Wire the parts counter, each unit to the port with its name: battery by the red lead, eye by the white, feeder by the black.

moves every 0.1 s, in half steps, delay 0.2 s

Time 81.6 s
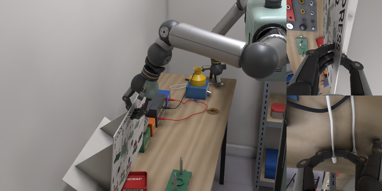C527 R608766807512599503497498600003t500487628i523599633m500508630r477597634e636632782 L487666549460591510412458522000t500509644i523493646m500493646r477493646e577605502

R502490499
R502486499r500498501
R503482500r500499500
R503480500t500502500i500503498
R502480499r500498501
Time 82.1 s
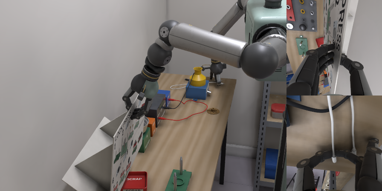C527 R608764807511599503497498600003t500487628i523592638m500508630r477593637e637631782 L487666549460591510412458522000t500509644i523493646m500493646r477493646e577605502

R502480499i500504497r500499501
R502482499
R502488499
hold
hold
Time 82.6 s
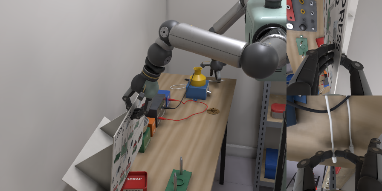C527 R608759807512599503497498600003t500487629i523594636m500508631r477591638e641629782 L487666549460591510412458522000t500509644i523493646m500493646r477493646e577605502

R502500499
R500496500t500503499m500495498
R486478505504490502500t500504498i500500499m500492496r500498501
R470456513506478505500t500506497i500498502m500490495r500496502
R458442517509472506500i500497502r500494503 Li500512495m500511495
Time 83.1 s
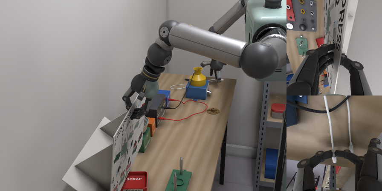C527 R608759807512599503497498600003t500488629i523595636m500508631r477591639e641629782 L487666549460591510412458522000t500509644i523493646m500493646r477493646e577605502

R453434520512468506500i500497502r500493504
R447432520512464506500r500493504
R447436520512464506500i500496502r500494503
R444444515512464506500
R444456509511466504500i500496502r500497501
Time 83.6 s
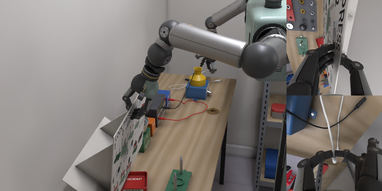C527 R596744812504599513470489595002t500488629i523590639m500507631r477583643e647626781 L487666549460591510412458522000t500509644i523493646m500493646r477493646e577605502

R441472502510466503500i500495503
R436482498511464502500i500494503
R434488492513464500500
R434492489513464500500
R434494489511464502500i500497501
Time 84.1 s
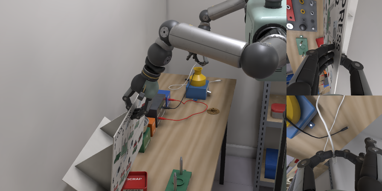C527 R578733815494597523441478577002t500488629i523583643m500507631r477578645e645626781 L487666549460591510412458522000t500509644i523493646m500493646r477493646e577605502

R436494491511466502500
R436494491513466500500
R434494489513464500500
R437494490511464502500
R440494487511466502500
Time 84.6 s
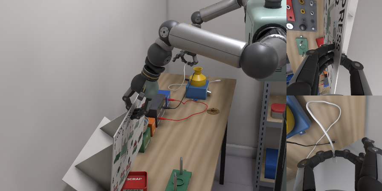C527 R559732812485594530418471550002t500488629i523578645m500507631r477578645e635628782 L487666549460591510412458522000t500509644i523493646m500493646r477493646e577605502

R448494477512466499500
R456494465510464497500
R466494451509462496500
R476492441506464495500
R482492436505464494500
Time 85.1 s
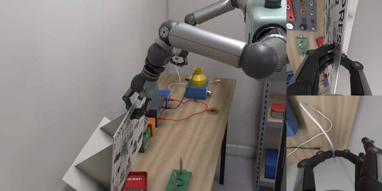C527 R543731807475591533406469517002t500488629i523578645m500507631r477578645e627630783 L487666549460591510412458522000t500509644i523493646m500493646r477493646e577605502

R486494431507464492500
R488496427507464492500
R488494427506464491500
R487494430506466491500e469500498
R487494430505464494500e470496497
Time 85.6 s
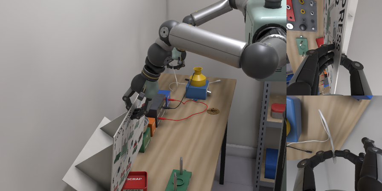C527 R537730788471591529405475481002t500488629i523578645m500507631r477578645e624631783 L487666549460591510412458522000t500509644i523493646m500493646r477493646e577605502

R492494429504464492500e473500498
R499496428503464490500
R507498430500464490500
R514496429500464490500
R523498428497466490500
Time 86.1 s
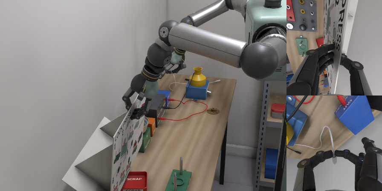C527 R534729769470593522415485449002t500488629i523578645m500507631r477578645e618631782 L487666549460591510412458522000t500509644i523493646m500493646r477493646e577605502

R530500430493466488500
R534500429492464486500
R534500429493466488500
R536502428493466488500
R534502429493466488500
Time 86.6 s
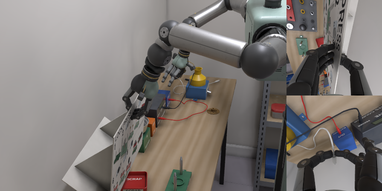C527 R540729749474596509436490424002t500488629i523578645m500507631r477578645e615631782 L487666549460591510412458522000t500509644i523493646m500493646r477493646e577605502

R534508425492466486500e464500495
R530520423490468487500
R522542423490474490500
R516564425490480493500
R508580437491488494500
